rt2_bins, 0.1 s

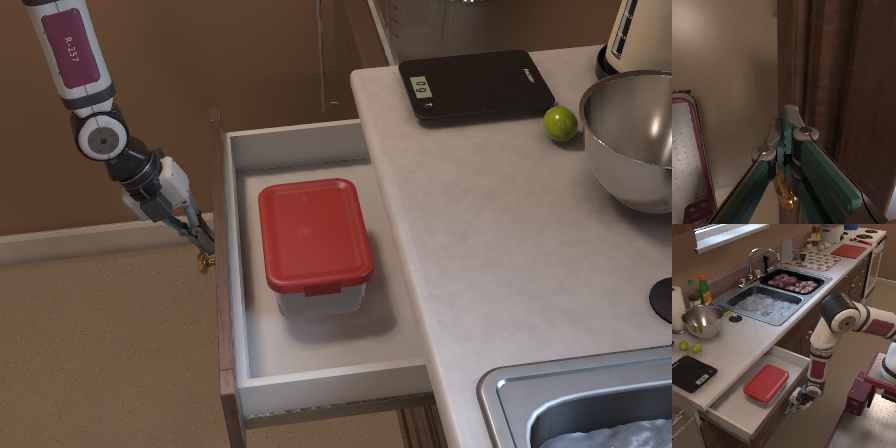R 486 -381 792, -1 -44 -90, 0 -90 44, 0. Camera -488 -486 1667, 74 -7 -67, -13 -99 -4

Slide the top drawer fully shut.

0 128 118 128 122 128 128 255
